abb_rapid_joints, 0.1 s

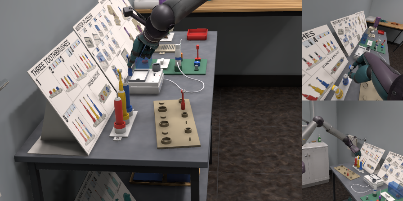R joints 13 46 7 77 117 -48 -38, 696 -214 195, 49 -8 -87, -16 -99 -1, 0, tips 15 38 124, 16 57 125, 7 45 63, -10 42 56, -22 42 51. Torso joints 700. Base. Camera 817 1308 718, -11 -91 -40, -99 14 -5
MoveAbsJ [13.3,46.0,7.0,77.1,116.5,-47.8,-38.5], vmax, fine, tool0;
g_MoveTo 0.0;
Set_thumb [15.1,37.5,124.1];
Set_index [16.2,56.9,125.3];
Set_middle [6.8,44.8,63.0];
Set_ring [-10.0,42.0,56.4];
Set_little [-21.7,41.6,51.5];
Set_torso [700.5];
Set_base [0.0,0.0,0.0];

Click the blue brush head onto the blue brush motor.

MoveAbsJ [13.3,46.3,7.0,76.5,116.6,-48.0,-38.6], vmax, fine, tool0;
Set_thumb [16.1,51.3,119.6];
Set_index [18.3,44.3,120.6];
Set_middle [6.8,44.3,63.6];
Set_ring [-10.5,41.5,56.9];
Set_little [-21.3,41.6,51.4];
Set_base [0.0,-0.1,0.0];
